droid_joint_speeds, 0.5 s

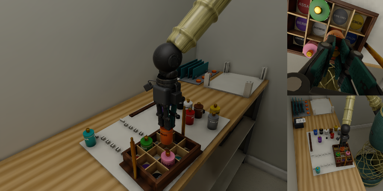R joints 142 4 48 117 -43 -46 70, 545 115 1028, 1 1 -100, 4 -100 -1, 11. Torso joints 624. Base. Camera 186 482 1390, 71 -54 -44, -63 -78 -6

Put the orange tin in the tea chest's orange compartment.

[-0.01, -0.01, -0.01, 0.01, -0.01, 0.02, 0.01, 1.00, 0.001, 0.000, 0.000, 0.000]
